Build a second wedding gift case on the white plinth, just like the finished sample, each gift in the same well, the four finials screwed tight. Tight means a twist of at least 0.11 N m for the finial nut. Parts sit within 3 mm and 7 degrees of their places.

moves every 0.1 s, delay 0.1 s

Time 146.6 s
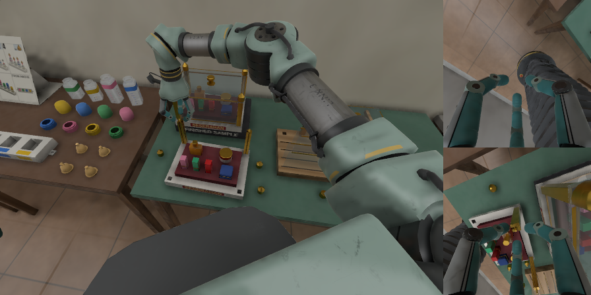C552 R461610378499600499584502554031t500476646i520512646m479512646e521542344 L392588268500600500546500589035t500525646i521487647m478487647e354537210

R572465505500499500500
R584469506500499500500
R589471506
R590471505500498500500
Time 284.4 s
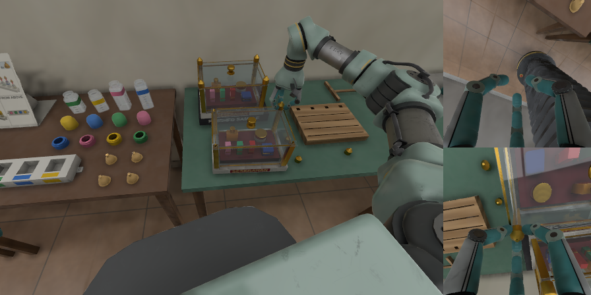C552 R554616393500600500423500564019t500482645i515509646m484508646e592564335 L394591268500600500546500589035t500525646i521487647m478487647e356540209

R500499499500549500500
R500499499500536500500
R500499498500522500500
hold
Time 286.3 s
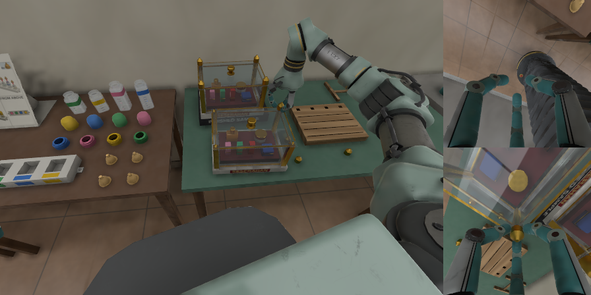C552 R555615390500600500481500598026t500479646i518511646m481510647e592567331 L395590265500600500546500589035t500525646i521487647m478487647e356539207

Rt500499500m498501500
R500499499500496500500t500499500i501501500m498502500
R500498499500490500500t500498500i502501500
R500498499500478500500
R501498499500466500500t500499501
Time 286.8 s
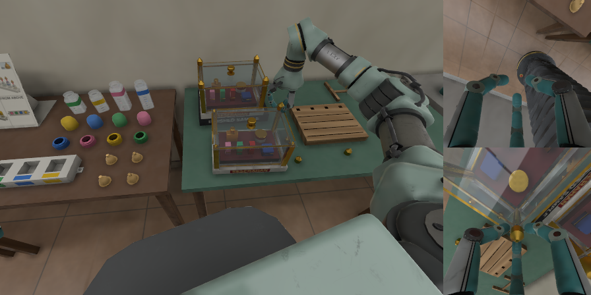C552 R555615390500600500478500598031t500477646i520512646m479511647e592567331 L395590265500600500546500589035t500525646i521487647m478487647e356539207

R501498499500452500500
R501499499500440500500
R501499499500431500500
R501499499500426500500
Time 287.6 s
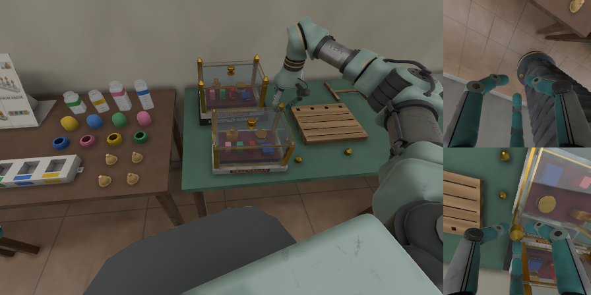C552 R555615390501600500401501511033t500476647i521512646m479512647e594561331 L395590265500600500546500589035t500525646i521487647m478487647e356539207

R500499500500423501500
R500499499500423501500
R500499499500423500500
R500499499500423500500
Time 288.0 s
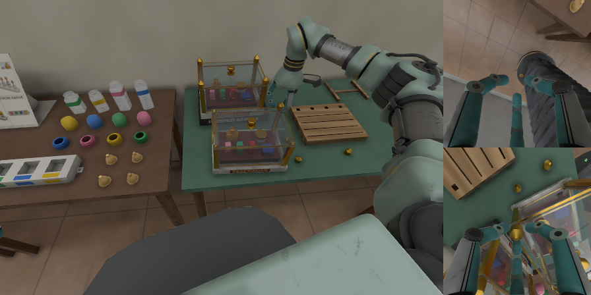C552 R555615390500600500425500434033t500476647i521512646m479512647e594557331 L395590265500600500546500589035t500525646i521487647m478487647e356539207

R500499499500423500500
R500499499500424500500
R500499499500424500500
R500499499500423500500
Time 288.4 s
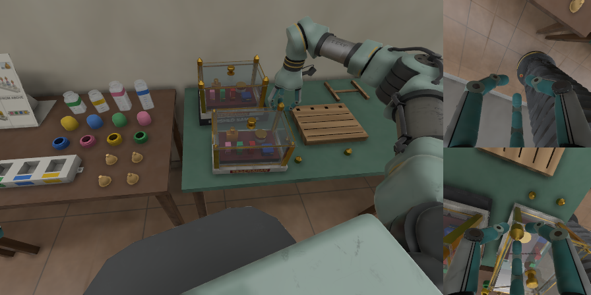C552 R555615390500600500497500400033t500476647i521512646m479512647e594554332 L395590265500600500546500589035t500525646i521487647m478487647e356539207

R501499499500423500500
R500499499500423500500
R500500499500423500500
R500499499500423501500
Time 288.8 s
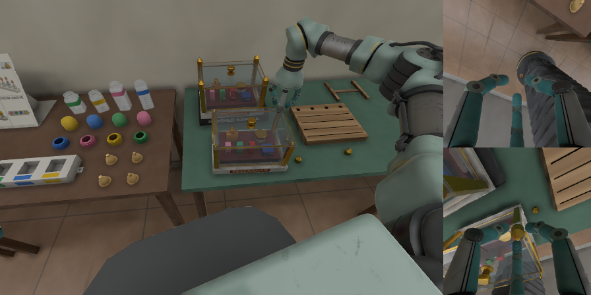C552 R555615390500600500572500430033t500476647i521512646m479512647e594551332 L395590265500600500546500589035t500525646i521487647m478487647e356539207

R500499499500423500500
R501499499500423500500
R501499498500427500500
R500499498500433500500
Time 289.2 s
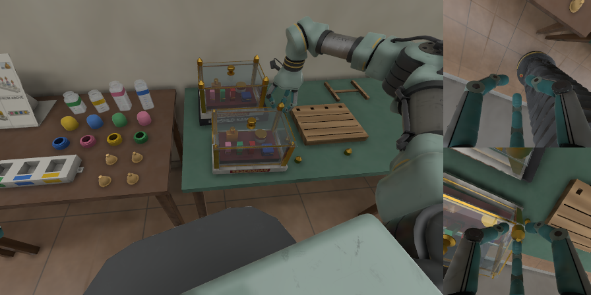C552 R555615390500600500600500505033t500476647i521512646m479512647e594549332 L395590265500600500546500589035t500525646i521487647m478487647e356539207

R500499499500445500500t500506500i493496500m505498500
R500500499500457500500i491495500
R500500499500471500500t500506500m505497500
Rt500506500i498499500m505497500
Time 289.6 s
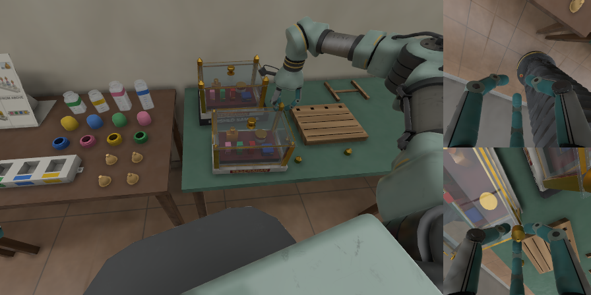C552 R555615390500600500577499564025t500480647i517510647m481511647e594547332 L395590265500600500546500589035t500525646i521487647m478487647e356539207

R500500499500497500500t500504498i496497497m506497497
R500500499500508500500t500509495i488492493m513493493
R500500499500521500500t500513493i482488489m519490489
R500499499500534500500t500510495i485491492m515492492
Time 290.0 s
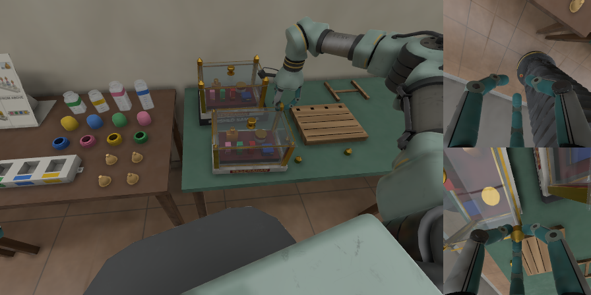C552 R555615390500600500569500572020t500483646i515509646m483510647e594547332 L395590265500600500546500589035t500525646i521487647m478487647e356539207

R500499499500548500500i486493492
R501499499500560500500
R501499499500569500500
R501499499500574500500t500510495i485493492m515491492
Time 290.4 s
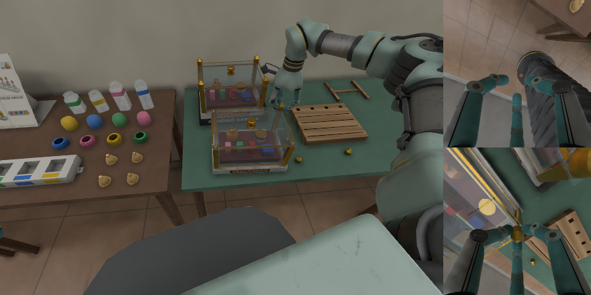C552 R555615390500600500593500536019t500483646i515508646m484510646e594548332 L395590265500600500546500589035t500525646i521487647m478487647e356539207

R500499499500576500500t500512494i483492490m517490490
R500499499501577500500t500513493i481490489m518489489
R500499499501577500500t500514493i480490488m520488488
R500499499500577500500
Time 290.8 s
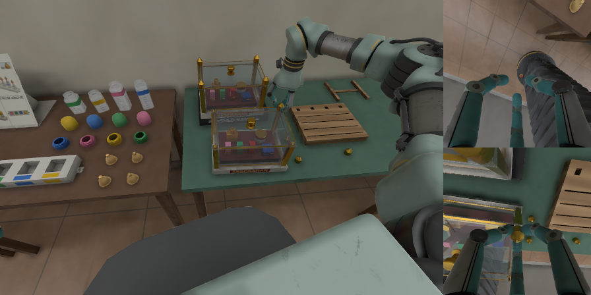C552 R555615390500600500591500458019t500484646i515508646m484510646e594550332 L395590265500600500546500589035t500525646i521487647m478487647e356539207

R500499499500577500500
R500499499500577500500
R500499498500577500500
R500499498500577500500e500512499
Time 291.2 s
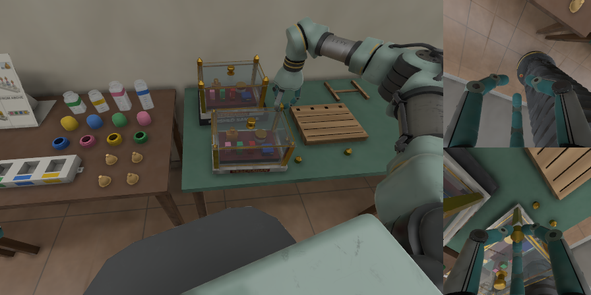C552 R555615390500600500531500405019t500484646i515508646m484510646e594553332 L395590265500600500546500589035t500525646i521487647m478487647e356539207

R500499498500577500500
R500499498500577500500
R499499498500577500500i479491488m519488488
R499499498500577500500
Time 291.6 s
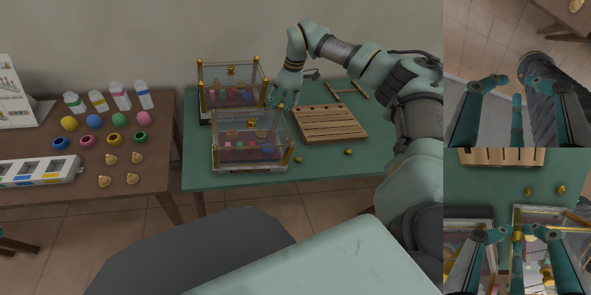C552 R555615390500600500451500413019t500484646i515508646m484510646e594556331 L395590265500600500546500589035t500525646i521487647m478487647e356539207

R499499499500577500500
R499499499500577500500
R499499499500577500500
R499499499500577500500
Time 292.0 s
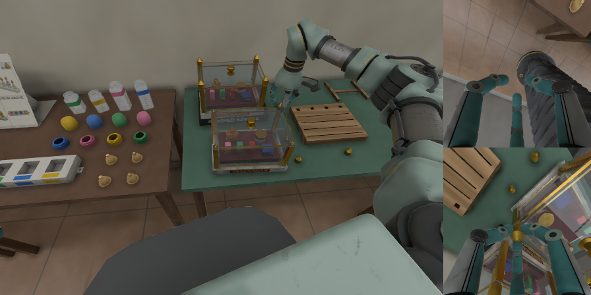C552 R555615390500600500403500477019t500484646i515508646m484510646e594559331 L395590265500600500546500589035t500525646i521487647m478487647e356539207

R499499498500577500500i479492488
R499499499500577500500
R499499499501573500500
R499499499501567500500
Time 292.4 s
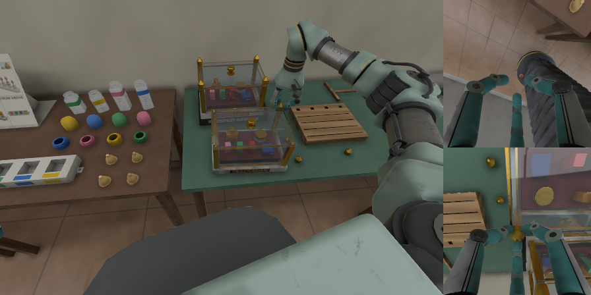C552 R555616390500600500417500556019t500484646i515508646m484510646e593563331 L395590265500600500546500589035t500525646i521487647m478487647e356539207

R499499499500556500500
R499499499500543500500
R499499499500529500500i478493488
hold
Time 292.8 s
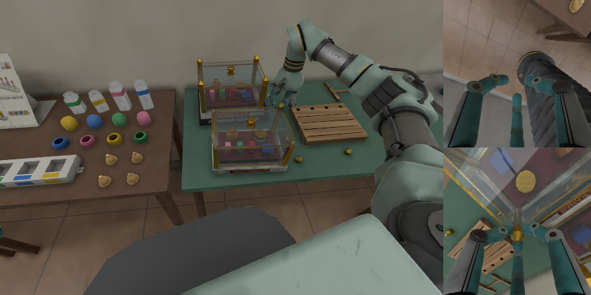C552 R555616390500600500467500594019t500484646i515507646m485511646e592566331 L395590265500600500546500589035t500525646i521487647m478487647e356539207

Rt501514493i477496488m517484488
hold
Rt501514493i477498489m516483488
hold
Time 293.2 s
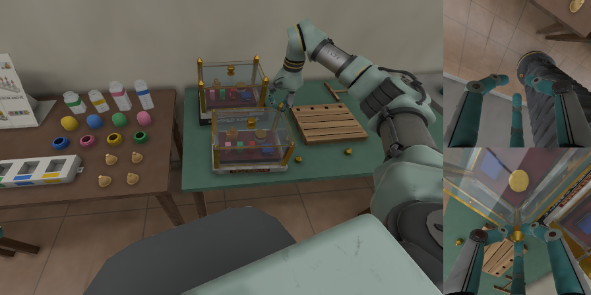C552 R555616390501600500480500598018t500484646i515506646m485512646e592566331 L395590265500600500546500589035t500525646i521487647m478487647e356539207

hold
Rt500507497i489497495m509491495
Rt500499500i500499500m501500500
Rt500498500i502501500m499501500
R500499499t500497500i502502500m498501500
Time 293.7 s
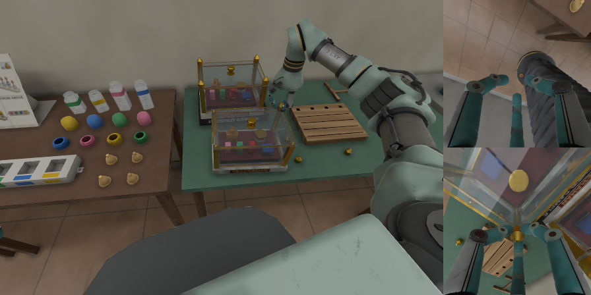C552 R555615390501600500480500598021t500483646i516506646m484513647e592566331 L395590265500600500546500589035t500525646i521487647m478487647e356539207

Rt500497500i503503500m497502500
Rt500497500i503502500
hold
Rt500497500i502502500m499499500
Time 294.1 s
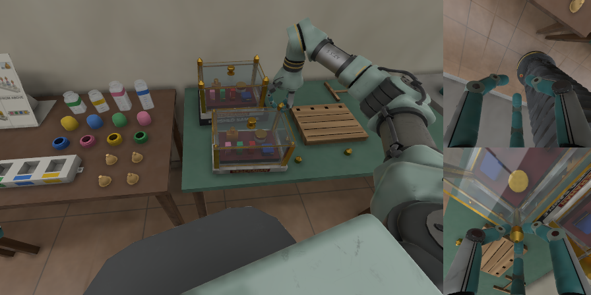C552 R555615390501600500480500598028t500479646i519509646m481515647e592566331 L395590265500600500546500589035t500525646i521487647m478487647e356539207

Ri502503500m499498499
Rm498498500
R501499499500498500500i501502501
R501498499500494500500t500499500
R500498499500487500500
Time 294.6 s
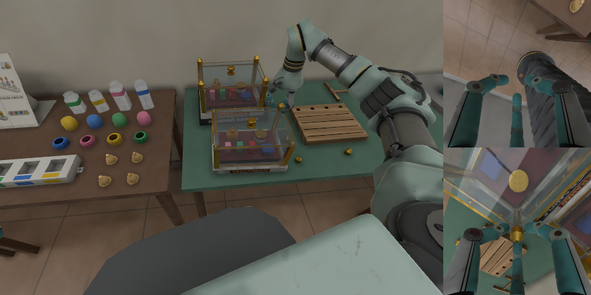C552 R555615389501600500480500598032t500477646i521512646m479513647e592566331 L395590265500600500546500589035t500525646i521487647m478487647e356539207

R500498499500479500500
R500499499500473500500
R501499499500469500500
R501499499500470501500t500507501i492496500m507495500
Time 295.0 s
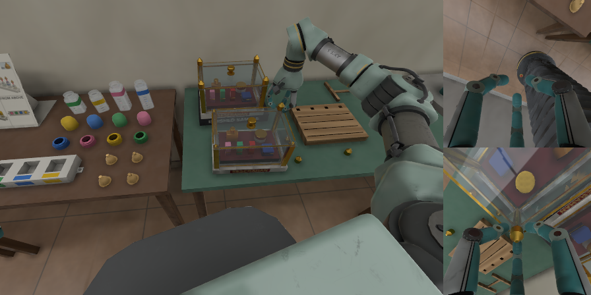C552 R555615389501600500459500591033t500476646i521512647m479513647e593565331 L395590265500600500546500589035t500525646i521487647m478487647e356539207

R501499499500475501500t500511501i489494500m510494500
R501500499500483500500t500511500m510494500
R500500499t500503497i494497496m506496496
R500501499500498500500t500510493i486492490m516491489
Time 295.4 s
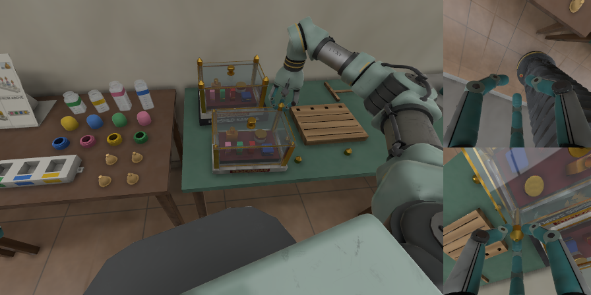C552 R555615390500600500437500578021t500482648i515509648m483510649e593564331 L395590265500600500546500589035t500525646i521487647m478487647e356539207

R500501499500504500500t500518488i477486482m526486481
R500499499500509500500t500515492i482489488m522489486
R500498498500512500500t500513493i484491490m520490488
R500498499500513500500
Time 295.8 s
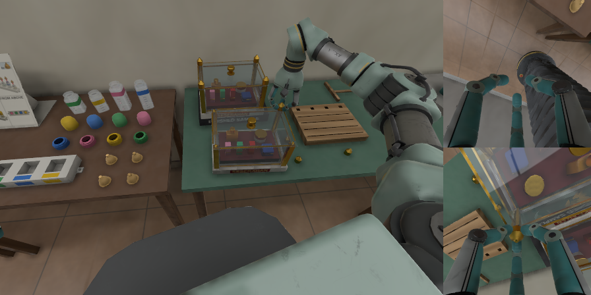C552 R555616390500600500440500580019t500483645i514507646m484509646e593564331 L395590265500600500546500589035t500525646i521487647m478487647e356539207

R500498499500513500500
R500499499500513500500
R500498498500513500500t500514493i481492488m519487488
R500498498500514500500t500516492i478491486m521485486
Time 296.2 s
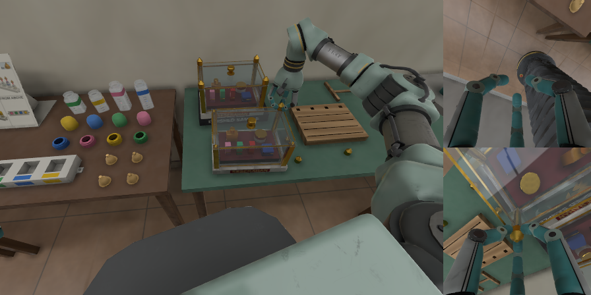C552 R555616390500600500452500587019t500483645i515506646m485511646e593565331 L395590265500600500546500589035t500525646i521487647m478487647e356539207

R499498498501514500500t500518490i475490483m523483483
R499498499501514500500t500519489i473490482m524481481
R499498498500513500500m523480482
R499498499500513500500i473491483
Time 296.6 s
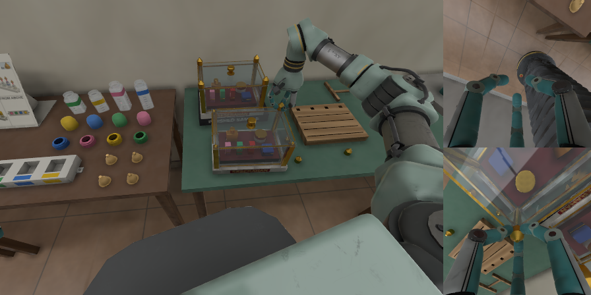C552 R555616389501600500465500594018t500483645i515505645m486511645e593565331 L395590265500600500546500589035t500525646i521487647m478487647e356539207

R499498499500513500500
R499498499500512500500
Ri472492483m522479482
hold
